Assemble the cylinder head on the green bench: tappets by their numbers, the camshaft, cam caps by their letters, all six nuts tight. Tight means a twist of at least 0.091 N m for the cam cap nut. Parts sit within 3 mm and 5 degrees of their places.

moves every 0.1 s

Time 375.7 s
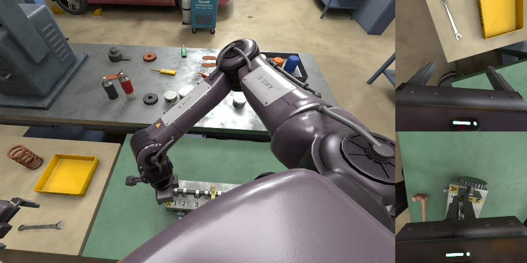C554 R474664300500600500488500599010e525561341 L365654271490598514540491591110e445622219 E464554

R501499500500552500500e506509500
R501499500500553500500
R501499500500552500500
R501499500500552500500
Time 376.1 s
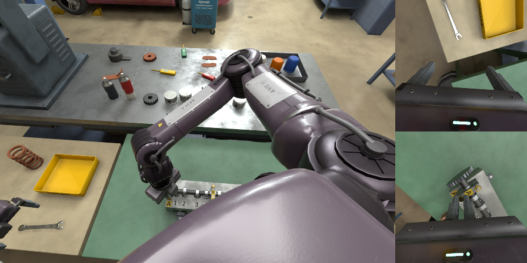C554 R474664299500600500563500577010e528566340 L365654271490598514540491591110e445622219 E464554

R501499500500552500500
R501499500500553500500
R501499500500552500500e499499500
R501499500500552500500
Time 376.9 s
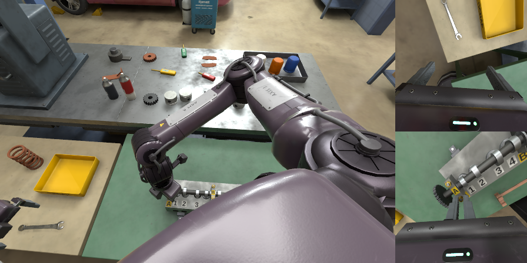C554 R474665300500600500574500433010e530570340 L365654271490598514540491591110e445622219 E464554

R502500500500552500500e498498500
R502500500500552500500e500500500
R502500500500552499500e497498500
R502500500500552499500
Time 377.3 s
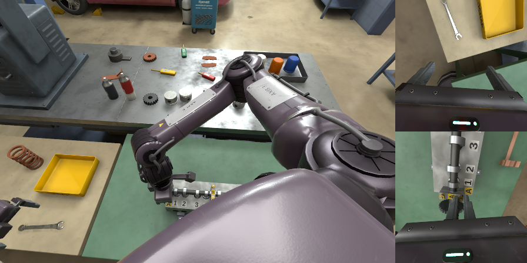C554 R474665300500600500503500400010e529569340 L365654271490598514540491591110e445622219 E464554

R502500500500552500500e500500500
R502500500500549500510e499497501
R502500500500530500508
R502500500500510500500
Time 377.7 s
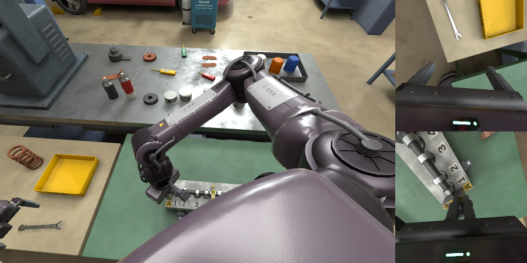C554 R474664300500600500449500414010e530569340 L365654271490598514540491591110e445622219 E464554

hold
hold
R501499499
R501499499500496500500
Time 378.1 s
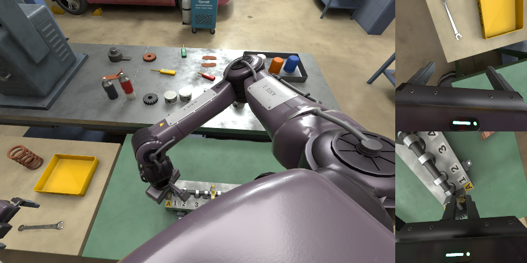C554 R474665300500600500449500414020e530569340 L365654271490598514540491591110e445622218 E464554

R501499498500478500500
R500499498500458500500e492489501
R500499500500449500500
R501500500500448500500
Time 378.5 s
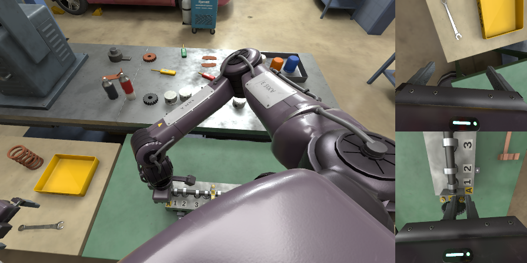C554 R474664300500600500500500400018e528566340 L365654271490598514540491591110e445622219 E464554

R501500499500448500500
R501499499500448500500e492486501
R501499499500448500500
R500499499500448500500
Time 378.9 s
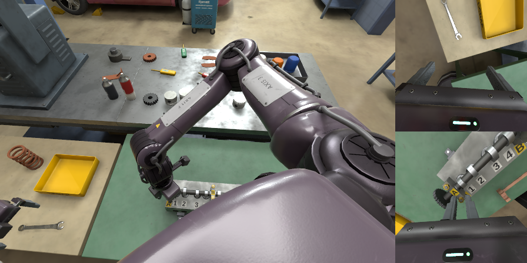C554 R474665300500600500579500438018e524561340 L365654271490598514540491591110e445622218 E464554

R501499499500448500500e491487499
R501500500500448500500
R501500499500448501500e491484499
R501499499500448501500
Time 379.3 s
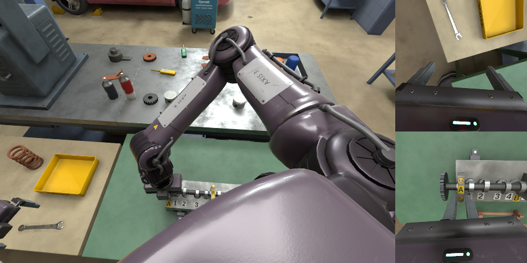C554 R474665299500600500600500504018e520554340 L365654271490599514540491591110e445622218 E464554

R501499500500448500500
R501499500500448500500e495492499
R500499500500448500500e497496500
R501500499500447500500e499500500
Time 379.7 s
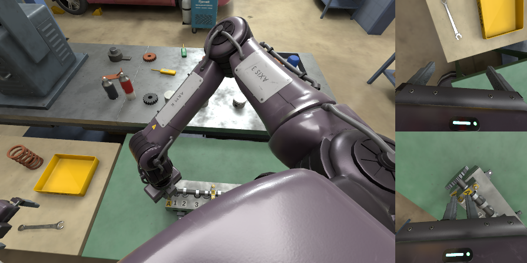C554 R474664300500600500559500581018e518550339 L365654271490598514540491591110e445623219 E464554

R501500499500448500500e499500500
R501500499500448500500e500501501
R501499500500448500500e500499501
R501499499500448500500e502503501
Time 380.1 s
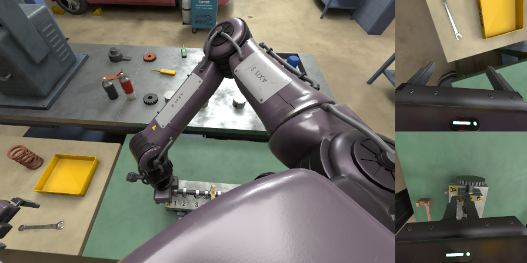C554 R474665300500600500482500598018e518550339 L365654271490598514540491591110e445622219 E464554

R501499499500448500500
R501500500500448500500e500500501
R500499500500448500500
R501500499499448500500e501501501
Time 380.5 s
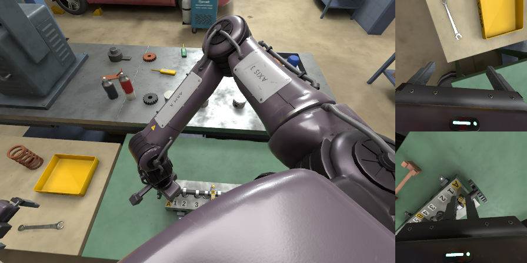C554 R474664300500600500417500555018e517549339 L365654271490598514540491591110e445622219 E464554

R501499499499447500500
R501499500500451500500
R501499500500470501500
R501500499500490500500
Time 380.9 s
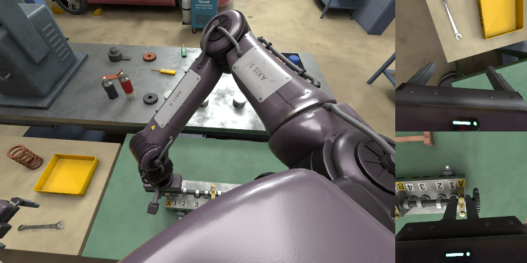C554 R474664300500600500400500502018e516547338 L365654271490598514540491591110e445622219 E464554

hold
R501499499500500500483
hold
hold
R501500500
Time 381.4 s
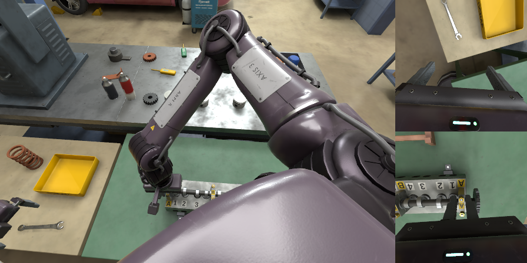C554 R474664300500600500400500501011e515547338 L365654271490598514540491591110e445622219 E464554

hold
hold
hold
hold
R502500500500523500500
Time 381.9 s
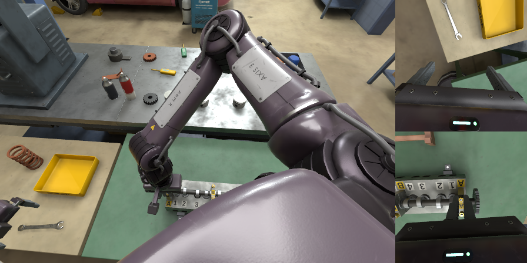C554 R474664300500600500400500506010e516547338 L365654271490598514540491591110e445622219 E464554

R502500500500545500500
R501500500500552500500
R501500500500552500500
R501500500500552500500
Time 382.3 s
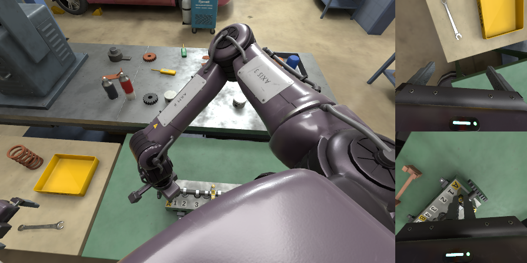C554 R474664300500600500427500568010e520553340 L365654271490598514540491591110e445622219 E464554

R502500500500553500500
R502500500500552500500
R502501500500552500500
R502501500500552499500
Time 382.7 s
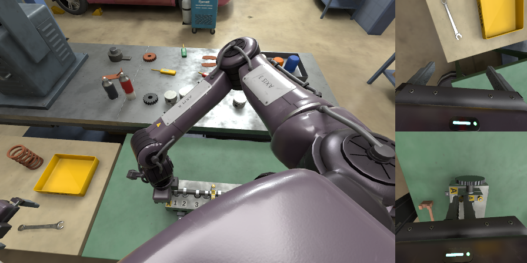C554 R474664300500600500509500600010e525560341 L365654271490598514540491591110e445622219 E464554

R502501500500552499500
R502501500500552500500
R502501500500552500500e506510499
R502501500500552500500
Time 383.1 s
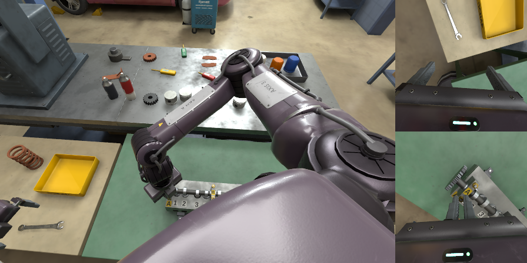C554 R474665300500600500578500562010e528566341 L365654271490598514540491591110e445622219 E464554

R502501500500552499500
R502501500500552499500
R502501500500553500500e501504499
R502501500500552500500e498498500
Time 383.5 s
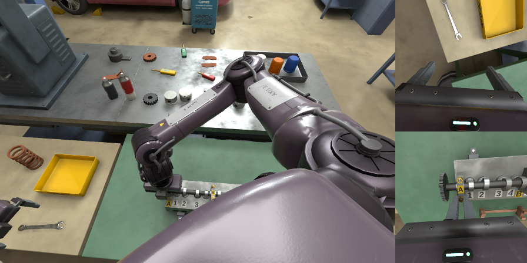C554 R474664300500600500599500486010e530570340 L365654271490598514540491591110e445622219 E464554

R502501500500552500500e499501499
R502501500500552500500e499499500
R502501500500552499500
R502501500500552499500e498501499
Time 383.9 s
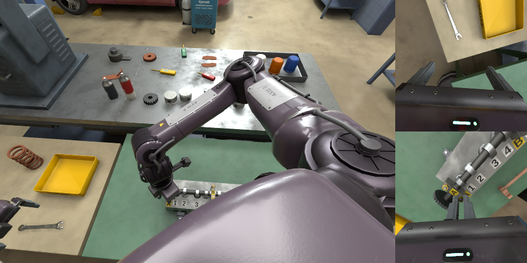C554 R474664300500600500567500426010e530570340 L365654271490598514540491591110e445622219 E464554

R502501500500552500500e498498500
R502502500500552500500
R502502500500552500500e499499500
R502502500500553500500
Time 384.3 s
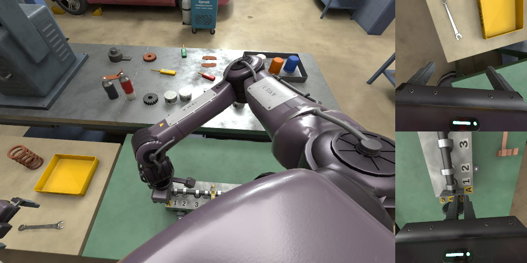C554 R474665300500600500483500401010e530570340 L365654271490598514540491591110e445622219 E464554

R502502500500549500510e502505499
R502502500500530500508
hold
hold
